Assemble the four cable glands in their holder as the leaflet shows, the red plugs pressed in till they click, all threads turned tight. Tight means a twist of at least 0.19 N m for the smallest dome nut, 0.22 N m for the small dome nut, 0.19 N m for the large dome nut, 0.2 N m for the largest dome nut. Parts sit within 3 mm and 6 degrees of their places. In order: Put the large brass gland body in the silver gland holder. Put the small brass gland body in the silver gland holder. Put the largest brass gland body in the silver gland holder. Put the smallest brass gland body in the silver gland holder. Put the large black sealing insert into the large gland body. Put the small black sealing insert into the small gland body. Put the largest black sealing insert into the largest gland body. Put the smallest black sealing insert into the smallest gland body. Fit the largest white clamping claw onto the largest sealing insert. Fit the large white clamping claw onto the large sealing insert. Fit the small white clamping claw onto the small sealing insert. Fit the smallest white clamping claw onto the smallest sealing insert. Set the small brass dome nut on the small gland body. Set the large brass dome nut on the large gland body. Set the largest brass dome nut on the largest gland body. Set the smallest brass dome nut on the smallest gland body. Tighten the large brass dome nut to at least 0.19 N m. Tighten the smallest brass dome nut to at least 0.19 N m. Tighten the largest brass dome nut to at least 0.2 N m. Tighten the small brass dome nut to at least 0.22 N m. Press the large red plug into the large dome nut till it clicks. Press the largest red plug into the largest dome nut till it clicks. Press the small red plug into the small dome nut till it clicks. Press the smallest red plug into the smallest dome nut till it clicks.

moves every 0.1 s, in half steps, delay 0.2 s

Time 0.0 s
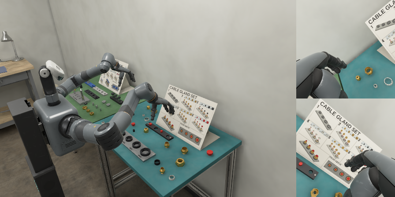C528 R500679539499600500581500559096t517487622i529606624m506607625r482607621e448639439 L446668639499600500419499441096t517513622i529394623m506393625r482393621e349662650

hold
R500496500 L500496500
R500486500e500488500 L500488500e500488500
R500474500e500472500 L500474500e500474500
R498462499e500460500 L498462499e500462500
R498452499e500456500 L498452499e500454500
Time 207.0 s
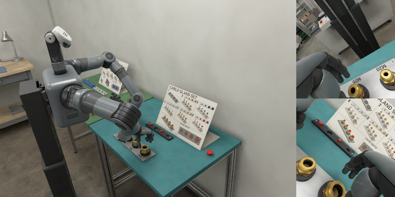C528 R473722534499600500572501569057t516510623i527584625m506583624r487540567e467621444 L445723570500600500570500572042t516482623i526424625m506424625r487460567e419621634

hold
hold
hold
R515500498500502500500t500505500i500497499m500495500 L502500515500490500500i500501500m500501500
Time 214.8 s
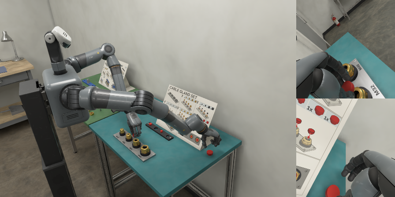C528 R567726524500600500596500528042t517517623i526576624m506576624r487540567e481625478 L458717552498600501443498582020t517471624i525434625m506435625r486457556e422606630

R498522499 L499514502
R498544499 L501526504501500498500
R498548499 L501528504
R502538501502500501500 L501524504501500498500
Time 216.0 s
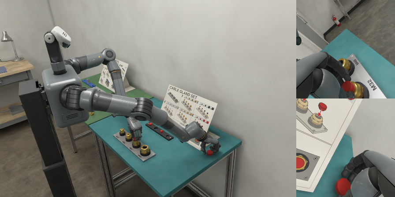C528 R566738524499600501596500528042t517517623i526576624m506576624r487540567e480636482 L458725553501600501443500582019t517471624i525435624m506436624r486457556e421615632

hold
hold
R502500499
hold
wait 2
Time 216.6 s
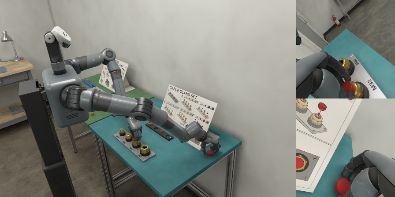C528 R566738524499600501596500528042t517517623i526576624m506576624r487540567e480636482 L458725553501600501443500582019t517471624i525435624m506436624r486457556e421615632

L500508500t503475491i499510497m500512495r500500501
L500510500t504465485i499515495m500517492
L500514500
L502518501
L502522501r500500499
L502522501
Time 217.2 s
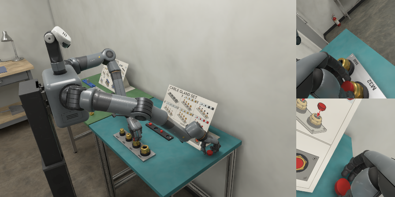C528 R566737524499600501596500528042t517517623i526576624m506576624r487540567e480636482 L458726553501600501443500582018t517470623i525436624m506436623r486457557e421616632

L501524502500498500500t504464484i499515495m500515494
L501528502
L501528502
hold
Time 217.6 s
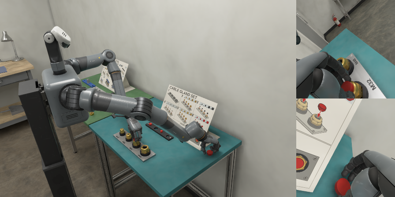C528 R566737524499600501596500528042t517517623i526576624m506576624r487540567e480636482 L458727552502600501443500582018t517471623i525437623m506437622r486457556e421618632

L501528502
Le504516495
hold
hold
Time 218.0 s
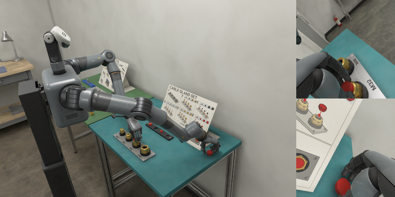C528 R566737524500600501596500528042t517517623i526576624m506576624r487540567e480636482 L458727552502600500443501582018t516471623i525437623m506437622r486457556e421618632

L501520502
L501510502
L501500502
L502494501
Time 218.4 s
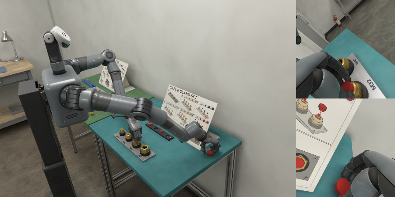C528 R566737524499600501596500528042t517517623i526576624m506576624r487540567e480636482 L458727552502600501443501582018t516471623i525437624m506437623r486457556e421617632

L502492501
L500494500t504468487i499514495
Lt505467486i499515495
Lt505466485i499516494m500517492
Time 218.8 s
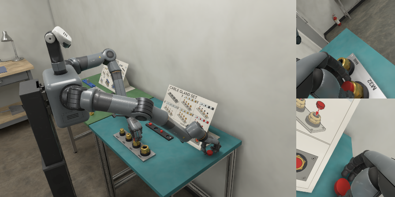C528 R567738524499600501596501528042t517517623i526576624m506576624r487540567e480636482 L458726553501600501443500582018t516470623i525436624m506435624r486457556e422616631

Rt500502500i500498500m500498500 Lt504472489i499513496m500514494
Rt500505500i500496500m500495500 L500500500500502500500t501489497i500505499m500506498
Ri500496500 L500504500t500501500i500499500m500499500
Rt500504500i500496500m500495500 Lt500501500i500499500m500499500
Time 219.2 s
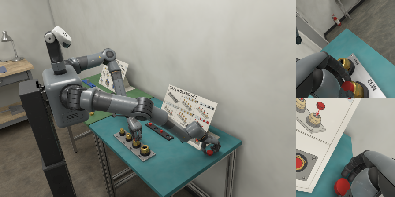C528 R567738524499600501596501528040t517518623i526574624m506575624r487540567e480636482 L458726552501600501443500582018t516470623i525436624m506435624r486457556e422616631

R500500500t500504500i500496500m500495500 L498500499500502500500t500501500i500498500m500498500
Ri500496500m500495500 Lt500501500i500498500m500498500
Rt500499500i500501500m500499500 L500498500t500505500i500495500m500495500r500500501
Rt500506499i500498500m500498499r500500499 L499486502t500506500m500495500r500501505
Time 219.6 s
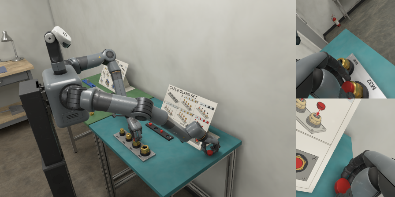C528 R567738524499600501596500528030t517522624i526570625m506569625r487540567e480636482 L458726552501600501444500583024t516473624i525433624m506433624r486457556e421616632

Rt501512497i500496499m500496498r500500497 L501472504500498500500m500498500
Rt501516496i499493498m500494497 L509470521500496500500t500501500r500501505
Rm500493498r500500497 L517474542500494500500r500501505
R500494500t501514497i499492499m500492498r500500497 L521482558499494502500r500501505
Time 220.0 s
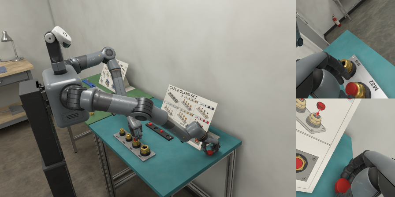C528 R567738524499600501596501528028t517524623i526569625m506569624r487540565e480636482 L459722553501600501443500582033t516479624i526429624m506429624r487458561e421613632

R499486502i499492499r500500497 L524492563499494502500
R493472502500494500500r500500497 L526498563500494500500
R483462501500484500500t502515497r500500497 L524502563500494500500
R466456501500476500500 L524502561500494500500
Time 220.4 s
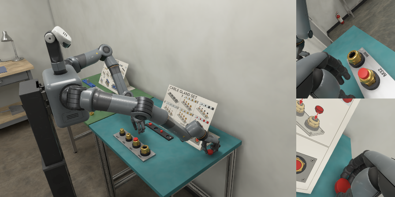C528 R566736524499600501596500528028t517524623i525569625m506568625r487540562e480635481 L463719566501600501439500579033t516478624i526429624m506429624r487459566e415610638

R445458503499472502500r500501497 L524504561500494500500
R424462506499470502500e487448436 L524506561502494501500
R410464510502468501500e483454433 L526508563502494501500
R404470510501468502500r500501499e478464438 L526510563500494500500
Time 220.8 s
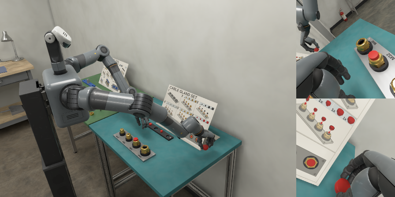C528 R558726525500600500589500545028t517524623i525569625m506568625r487541558e480625472 L469720579500600501436500577033t516478624i526429624m506429624r487459566e409612644

R402478510499468502500e476468445 L524510561500494500500
R401480512501468502500e476474452 L524512563500494500500
R401484512501468502500e476476458 L524512561500494500500
R402486510499468502500e477480462 L524512561500494500500
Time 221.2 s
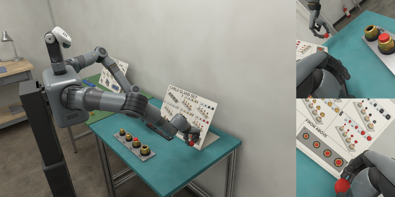C528 R535719527500600500574500567028t517524623i525569625m506568625r487542557e473616455 L475722595500600501432499573033t516478624i526429624m506429624r487459566e404616648

R400492507499470504500e478482467 L523516558500494500500
R400492509501468502500e480482474 L521514552
R401494512501468502500e482484476 L513514535500496500500
R401494512499470502500 L507506519
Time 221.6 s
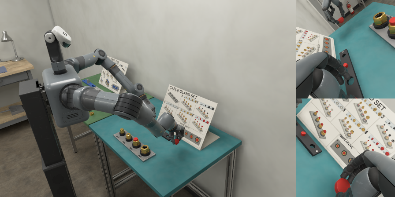C528 R516716529500600500559500581028t517524623i525569625m506568625r487542557e470613448 L480725606500600501429499571033t516478624i526429624m506429624r487459566e402619649

R402496510499470502500 L502502507
R402500508499468502500
R402502510501468502500
R410504510501468502500
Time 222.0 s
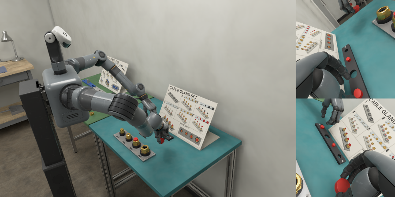C528 R495715532500600500538500592028t517524623i525569625m506568625r487542557e466611443 L481726610499600501428499570033t516478624i526429624m506429624r487459566e402622649

R421506509499468502500
R440506508500474500500
R457506507500480500500
R477502502499488502500
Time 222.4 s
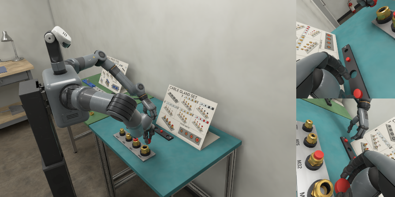C528 R476716534499600500516500599028t517524623i525569625m506568625r487542557e464610442 L481726610499600501428499570033t516478624i526429624m506429624r487459566e402622649

hold
R500500500
hold
R500502500 L500502500t500497500i500501500m500502500
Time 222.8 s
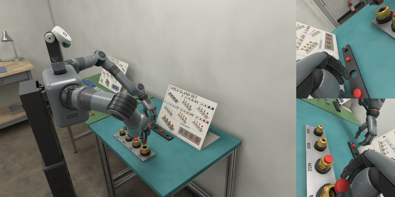C528 R472716534499600500508500600028t517524623i525569625m506568625r487542557e465610443 L481726610499600501428499570033t516478624i526429624m506429624r487459566e402622649

R501512498 L500518500m500501500
R501522496502500501500 L498538499t501492498i500503499m500503499r500500499
R501526496 L500544500t500499500i500499500m500499500r500500501
R501524496502500501500 L501536498t500496499i500502500m500502500r500500499
R500518500 L499526498t501492498i500504499m500504499r500500497
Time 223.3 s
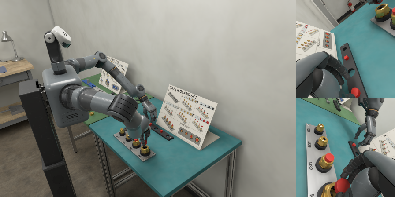C528 R472720534498600501509499600028t517524623i525569625m506568625r487542557e465614442 L481732610499600501429499570025t517473623i526431624m506431624r487459566e402627649

R500514500 L499518502t500502500i500499500m500499500r500500501
R500512500 L500510500t500505501i500499501m500499501r500500502
R498512499 L500506500t499507502i500499501m500498501
R500508500 Lt500503501
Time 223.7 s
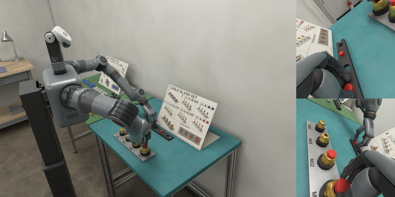C528 R472723534498600502509499600028t517524623i525569625m506568625r487542557e465617442 L481737609499600501429499570020t517469622i525432624m506433623r487460565e403631648

hold
hold
hold
hold
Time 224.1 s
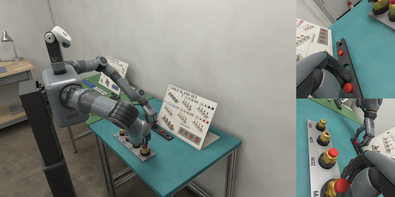C528 R472725533498600502509499600028t517524623i525569625m506568625r487542557e465618442 L481737609500600501429499570027t517475624i526431625m506431624r487459567e403631648

R500504500t502524493i499488497m500488496
R500508500t503533487i499483494m500483493
R500512500t503534487i499483494
R501518498t504535487i499482494m500482493r500501500
R501522498 Lt500501500
R501526498t505536486
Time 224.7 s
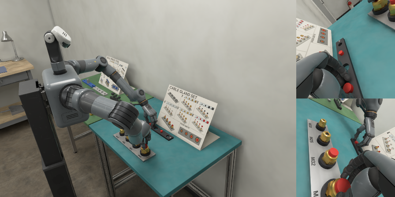C528 R472725534498600502509498600026t516525623i525568624m506567624r487542557e465619442 L481737609500600501429499570027t517475624i526431625m506431624r487459567e403631648

R501528498
hold
Lt500499500
hold
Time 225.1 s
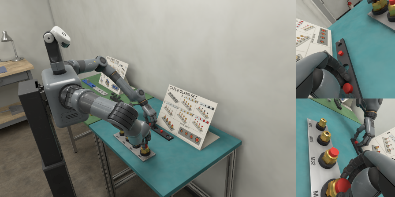C528 R472726534499600502509498600026t516524623i525567624m506567623r486543557e465620442 L480737609500600501429499570028t517476624i526431625m506431624r487459567e403632648

hold
R501518496
R501510496
R501500498
R501492498
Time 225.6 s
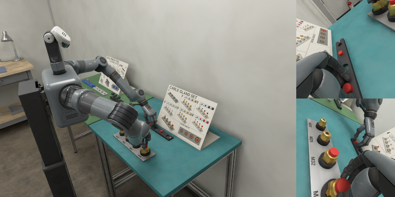C528 R472725534499600502509498600026t516525623i525567624m506567624r486543557e465620442 L480737609500600501429499570027t517475624i526431625m506431624r487459567e403632648

hold
R500494500
Lt499501500
hold
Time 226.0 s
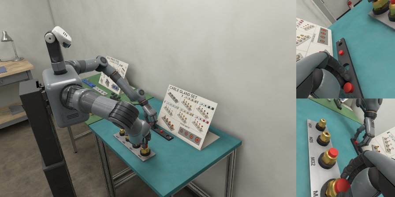C528 R472725533498600502509499600026t516525623i525568624m506567624r486543557e465619442 L481737610499600501428499570027t517475624i526431625m506431624r487459567e403631648

hold
R500502500t503529490i499486496m500485494 Lt500498500i500502500m500502500
R500504500t501512498i500494499m500494498 Lt500495500i500505500m500505500
R500502500500502500500t500499500i500501500m500501500
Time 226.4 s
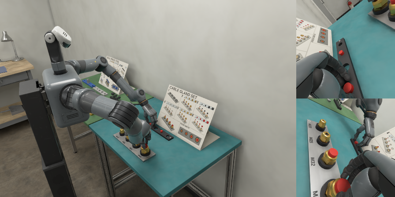C528 R472724533498600502509498600026t516525623i525568624m506567624r486543557e465618442 L481737609499600501428499570027t517475624i525431625m506431624r487459567e403631648

Rt500499500i500501500m500501500 Lt500495500i500505500m500505500
Rt500499500i500502500m500502500 Lt500496500i500505500m500505500
R500498500t500499500i500502500m500502500 Lt500495500i500505500m500505500
R500484500t500495500i500505500m500505500r500500501 Lt500499500i500501500m500505500
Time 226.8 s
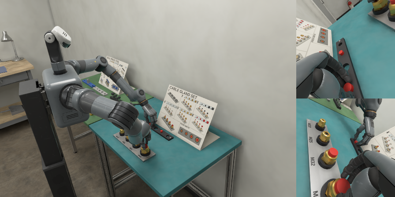C528 R472725533498600502509498600031t516522624i526570625m506570625r486543557e465619442 L481737609499600501429499570016t517470624i525438625m506438625r487459567e403631648

R503472505500496500500i501506500m500505500r500499505 Lt501496499i500502499m500501499
R511470520500492500500t501497500i500504500r500497507 Lt501489497i500505498m500503498r500500498
R519476536500490500500i500501500r500498507 Lt502483495i499508498m500505497r500500497
R524484546498490499500i500499500 L500494500t502483495i499508498m500507497r500500497
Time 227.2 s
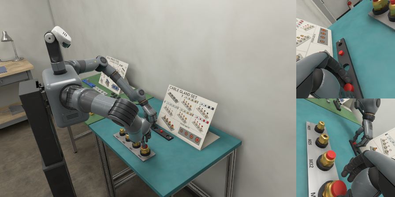C528 R473721534498600502507498600040t516518624i526575625m506575625r487542560e465616442 L481737609499600501429499570015t517470624i525439625m506440625r487459567e403631648

R525492551498490499500r500500503 L500486500i499509497r500500497
R527496551501492498500 L500470500r500500497
R526500549501492498500 L495456495500502500500r500500497
R526500549500490500500t500501500 L483446481500504500500r500500497
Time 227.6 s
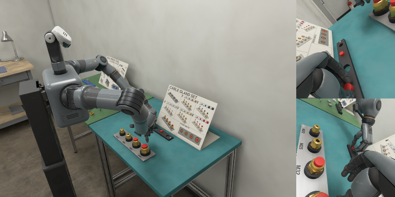C528 R478718544498600501500499600041t517518624i526575625m506575625r487540566e472610453 L481736609499600501428499570012t517468624i525439625m506440624r487459563e403630648

R526502549500490500500 L469446464500504500500
R526504549501490498500 L459452455500504500500r500499497
R526506549501490498500 L452462447
R526506549500490500500 L448470442499504502500
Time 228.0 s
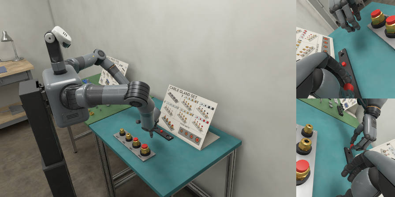C528 R484719556499600501492499600040t517518624i526575625m506575625r487540566e479609469 L475723603500600501430499572012t517468624i525439625m506440624r487459559e400617651

R526506549500490500500 L446474439r500499499
R526508549500492500500 L446480439500504500500
R526508549501492498500e506514554 L446486439500504500500
R526510549501490498500e503516555 L444490439499504502500
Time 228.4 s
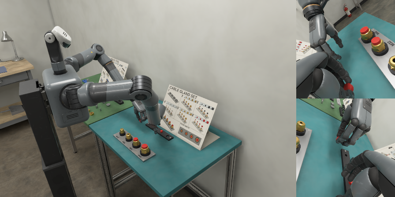C528 R489720566498600501485499599040t517519624i526575625m506575625r487540566e481609480 L465718592500600501432499573012t517468624i525439625m506440624r487458557e399610651

R526512549500490500500e501518556 L444494439499506502500
R526512549500490500500e498518560 L446498439
R524514546499490498500 L451504445500504500500e526492482
R522512541501492498500 L460508458e523496486
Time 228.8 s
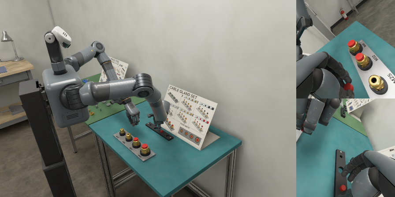C528 R496723578498600500477499597040t517519624i526575625m506575625r487540566e482613497 L451716577500600501434499575012t517468624i525439625m506440624r486458557e402606648

R516510532501494498500 L473506470
R508506517 L486504484499502502500
hold
L498500499
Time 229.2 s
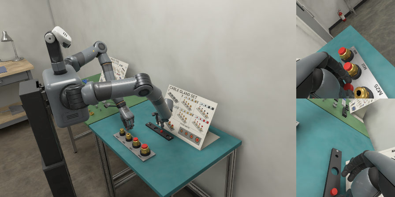C528 R499725585499600500472500596040t517519624i526575625m506575625r487540566e481616504 L445717570499600501435499576012t517468624i525439625m506440624r486458557e406605646

R501500498
hold
hold
R500522500t500505500i500495500m500495500 L502514501
R498544499 L502526501501500498500
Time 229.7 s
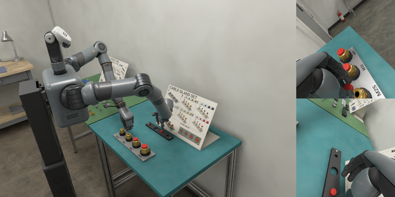C528 R499725585500600500472500596040t517519624i526575625m506575625r487540566e481616505 L445717570499600501436499577012t517468624i525439625m506440624r486458557e406606646

R496548499499500502500t500505500i500495500m500495500 L499528502
R500536500t500504500i500495500m500494500 L499524502
R501526498t500504500 L500520500
R499518498t500504499m500498499 L500514500
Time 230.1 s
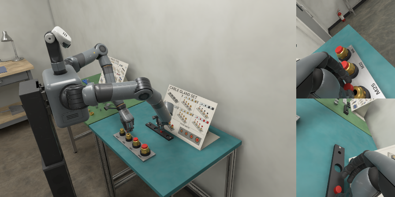C528 R499732585499600500472500596031t517523624i526570625m506570625r487540566e480623506 L445721570500600501436499577012t517468624i525439625m506440624r486458557e406610646

R498510499t500501500m500499500 L500512500
R500504500t500503499i500498499m500498499 L500512500
Rt500508498i500496499m500495499r500500498 L500512500
Rt500500501i500500501m500501500r500500501
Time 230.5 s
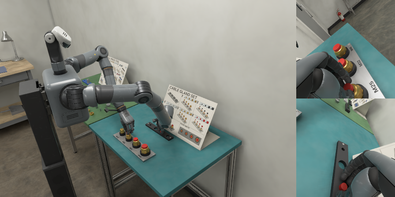C528 R499737585499600500472500596023t517527623i525567625m506566624r487540566e480627507 L445725570500600501436499577012t517468624i525440625m506441624r486458557e406613646

Rt500497501i500502501m500502501r500500501
hold
Lt501480493i499510497m500508497
Lt503470487i499515494m500513494
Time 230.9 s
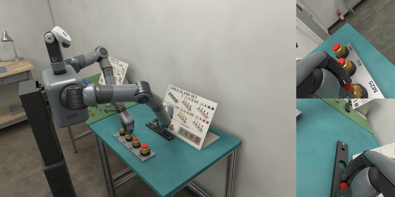C528 R499737585499600500472500596021t517528624i525566625m506566625r487540567e480627507 L445725570500600501436499577012t517469624i525440624m506441624r486458557e407614646

L501508502t504465484i499518493m500515493
L501512502
L502518501m500516492
L502522501
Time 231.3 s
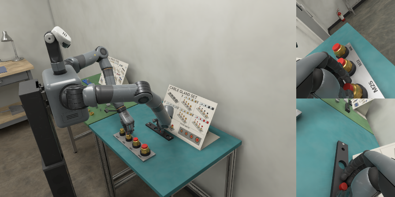C528 R499737585499600500472500596022t517527624i525566625m506566625r487541567e480627507 L445725570500600501436499577011t516467623i525440624m506441624r486458557e406614646

R502502501 L502524501
L501524502
L501526502
L501528502
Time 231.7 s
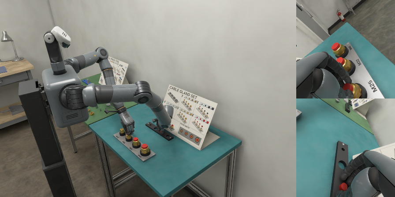C528 R498736585499600500472500596022t517527624i525566625m506566625r487541567e480627507 L445727570500600501436500577011t515468623i525441624m506441624r486458557e406616646

hold
hold
L501518504
L501510504
L501500502
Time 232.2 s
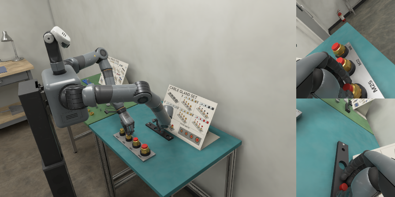C528 R498736585499600500472500596022t517527624i525566625m506566625r487541567e480627507 L445727570501600501436500577011t515469623i525442624m506442623r486458557e406617647

L499492502
L499492502
hold
Ri500499500
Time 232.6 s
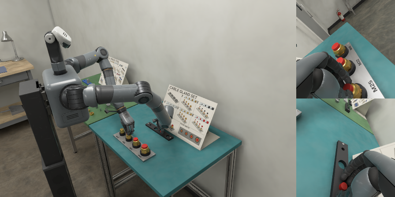C528 R499737585499600500472500596022t517527624i525566625m506566625r487541567e480627506 L445726570500600501436499577011t515468623i525441624m506441624r486458557e406615647

L500498500
Rt500503500i500497500m500497500 Lt505473490i499513495m500513494
Rt500505500i499494500m500495500 L502502501t501491497i500505498m500504498
Rm500495500 L500504500t500501500i500499500m500499500
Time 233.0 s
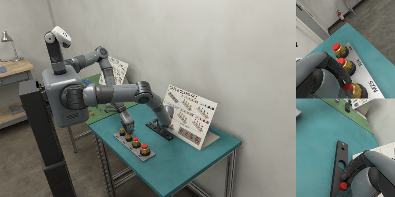C528 R499737585499600500472500596022t517527624i525566625m506566625r487541567e480627506 L445726570500600501436499577011t515468623i525441624m506441624r486458557e406615647

Rt500505500i499494500m500494500 L500504500500502500500t500501500i500499500m500499500
Rt500504500i499494500m500494500 Lt500501500i500499500m500498500
Rt500505500i499493500m500494500 Lt500501500i500498500m500498500
Rt500503499i500497499m500498499 L500496500t500505500i501495500m500494500r500501501
